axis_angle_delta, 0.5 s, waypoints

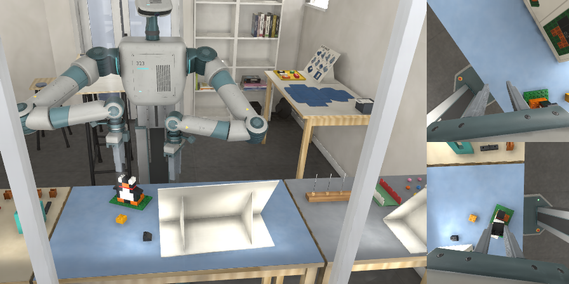R 433 -150 181, 0 0 -100, -97 22 0, 31. L 364 76 86, 0 0 -100, 90 -44 0, 49. Base. Camera 1714 17 934, -88 15 -45, 15 99 3

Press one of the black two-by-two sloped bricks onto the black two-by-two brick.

right position: -0.2 0.5 -2.5; rotation: 0.01 -0.02 -1.00 13.1; gripper: 2.1
left position: 0.0 0.0 0.0
base: 0.0 0.0 0.0
